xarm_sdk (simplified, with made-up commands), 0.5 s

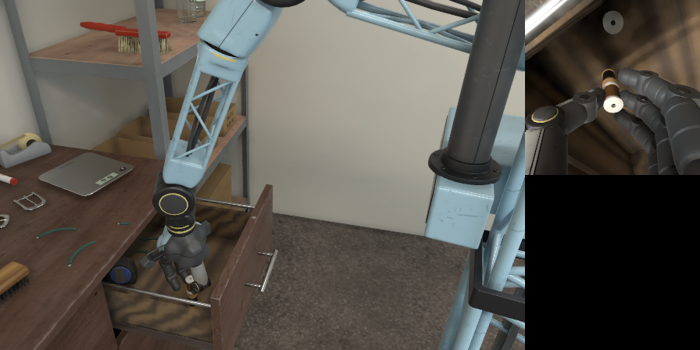R -5 702 83, 13 5 -99, 42 90 10, 12, tips 0 -19 175, 30 15 178, 0 17 178, -30 14 177. Camera -624 248 806, 79 35 -50, 40 -91 0
arm.set_servo_cartesian([-4.6, 702.0, 82.5, 174.3, 5.3, 154.2])
arm.set_gripper_position(68)
arm.move_thumb(0.0, -18.8, 175.1)
arm.move_index(30.3, 15.3, 177.7)
arm.move_middle(0.0, 16.7, 177.7)
arm.move_ring(-30.3, 14.3, 177.3)

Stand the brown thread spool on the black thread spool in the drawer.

arm.set_servo_cartesian([-4.8, 701.5, 72.5, 174.2, 5.3, 154.2])
arm.set_gripper_position(81)
arm.move_thumb(0.0, -20.2, 175.1)
arm.move_index(30.3, 16.8, 177.7)
arm.move_middle(0.0, 18.4, 177.9)
arm.move_ring(-30.3, 15.8, 177.3)
